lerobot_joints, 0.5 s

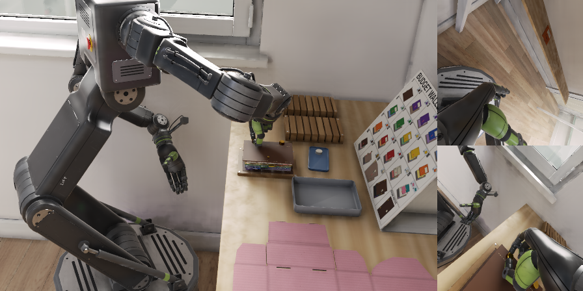R joints 73 76 -101 116 -76 39 129, 348 -241 823, 0 1 -100, 24 97 1, 3, tips 18 34 107, 18 59 109, 7 45 63, -10 43 56, -22 42 51. L joints -19 9 -19 81 67 -59 33, 175 -24 607, -40 -91 -8, -52 15 84, 96, tips 15 12 123, 21 -106 124, 4 -106 125, -13 -107 122, -28 -104 102. Torso joints 409. Base. Camera -338 -1427 1616, 37 78 -51, 91 -41 3
{"right_j1.pos": 72.6, "right_j2.pos": 75.6, "right_j3.pos": -100.6, "right_j4.pos": 116.3, "right_j5.pos": -76.2, "right_j6.pos": 38.7, "right_j7.pos": 129.2, "right_grip.pos": 3, "right_thumb_x.pos": 17.6, "right_thumb_y.pos": 33.5, "right_thumb_z.pos": 106.9, "right_index_x.pos": 18.0, "right_index_y.pos": 58.8, "right_index_z.pos": 108.7, "right_middle_x.pos": 6.5, "right_middle_y.pos": 44.7, "right_middle_z.pos": 62.7, "right_ring_x.pos": -10.2, "right_ring_y.pos": 42.5, "right_ring_z.pos": 56.1, "right_little_x.pos": -21.7, "right_little_y.pos": 41.6, "right_little_z.pos": 51.2, "left_j1.pos": -18.9, "left_j2.pos": 8.8, "left_j3.pos": -19.3, "left_j4.pos": 81.3, "left_j5.pos": 67.2, "left_j6.pos": -58.5, "left_j7.pos": 33.1, "left_grip.pos": 100, "left_thumb_x.pos": 15.0, "left_thumb_y.pos": 12.0, "left_thumb_z.pos": 123.1, "left_index_x.pos": 21.1, "left_index_y.pos": -105.7, "left_index_z.pos": 124.2, "left_middle_x.pos": 4.0, "left_middle_y.pos": -106.2, "left_middle_z.pos": 125.3, "left_ring_x.pos": -12.6, "left_ring_y.pos": -106.9, "left_ring_z.pos": 121.5, "left_little_x.pos": -28.2, "left_little_y.pos": -104.4, "left_little_z.pos": 102.2, "t1.pos": 409.0, "forward.pos": 0.0, "left.pos": 0.0, "turn_left.pos": 0.0}

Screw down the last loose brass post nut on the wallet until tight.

{"right_j1.pos": 75.7, "right_j2.pos": 60.9, "right_j3.pos": -99.1, "right_j4.pos": 101.3, "right_j5.pos": -62.1, "right_j6.pos": 70.2, "right_j7.pos": 83.2, "right_grip.pos": 14, "right_thumb_x.pos": 17.2, "right_thumb_y.pos": 27.6, "right_thumb_z.pos": 106.9, "right_index_x.pos": 16.9, "right_index_y.pos": 67.3, "right_index_z.pos": 108.0, "right_middle_x.pos": 6.5, "right_middle_y.pos": 43.6, "right_middle_z.pos": 71.0, "right_ring_x.pos": -10.1, "right_ring_y.pos": 41.3, "right_ring_z.pos": 60.4, "right_little_x.pos": -21.7, "right_little_y.pos": 40.4, "right_little_z.pos": 54.2, "left_j1.pos": -18.9, "left_j2.pos": 8.8, "left_j3.pos": -19.3, "left_j4.pos": 81.2, "left_j5.pos": 67.3, "left_j6.pos": -58.5, "left_j7.pos": 32.9, "left_grip.pos": 100, "left_thumb_x.pos": 15.0, "left_thumb_y.pos": 12.0, "left_thumb_z.pos": 123.1, "left_index_x.pos": 21.1, "left_index_y.pos": -105.6, "left_index_z.pos": 124.2, "left_middle_x.pos": 4.0, "left_middle_y.pos": -106.2, "left_middle_z.pos": 125.3, "left_ring_x.pos": -12.6, "left_ring_y.pos": -106.9, "left_ring_z.pos": 121.5, "left_little_x.pos": -28.2, "left_little_y.pos": -104.4, "left_little_z.pos": 102.2, "t1.pos": 409.2, "forward.pos": 0.1, "left.pos": 0.1, "turn_left.pos": 0.0}
